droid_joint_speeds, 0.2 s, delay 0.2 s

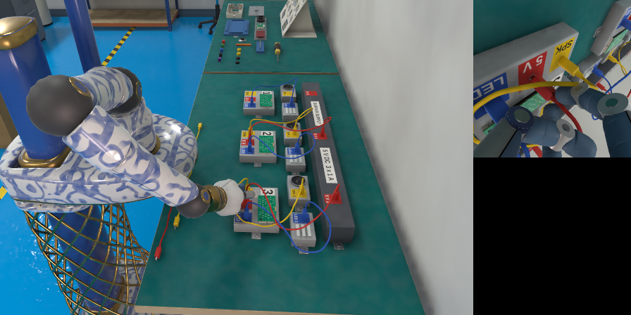R joints 89 62 41 130 26 26 -143, 370 -67 69, 41 70 -59, 30 51 81, 20, tips 0 28 103, 11 6 145, -11 6 145. Torso joints 588. Base. Camera 400 -826 780, -5 79 -61, 100 5 -2

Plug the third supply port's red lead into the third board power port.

[0.00, 0.00, 0.00, 0.00, 0.00, 0.00, 0.00, 0.90, 0.000, 0.000, 0.000, -0.017, -0.009, -0.012, 0.026, -0.014, -0.019, 0.000, 0.000, 0.000, 0.00]
